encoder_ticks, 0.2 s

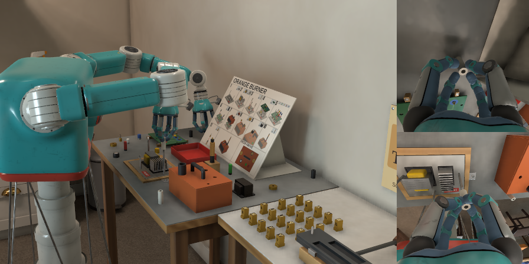R joints 99 13 -76 85 -80 96 29, 361 44 134, -9 -16 -98, -45 -87 18, 8, tips 0 -4 121, 8 0 122, 0 17 123, -9 0 122. L joints 73 68 -81 70 -71 65 -6, 562 414 41, 12 -22 -97, 94 -28 18, 18, tips 0 14 123, 17 0 123, 0 -17 123, -17 0 123. Torso joints 393. Base. Camera 238 -1510 638, 14 94 -30, 99 -15 0
3176,2196,1184,3013,1143,3140,2375,8,0,-4,121,8,0,122,0,17,123,-9,0,122,2877,2820,1122,2841,1242,2783,1981,18,0,14,123,17,0,123,0,-17,123,-17,0,123,393,0,0,2048

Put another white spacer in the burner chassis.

3172,2195,1180,3016,1138,3135,2376,0,0,7,114,-17,5,104,0,-15,101,15,5,104,2877,2821,1122,2841,1242,2783,1982,0,0,9,123,12,0,123,0,-12,123,-12,0,123,393,0,0,2048
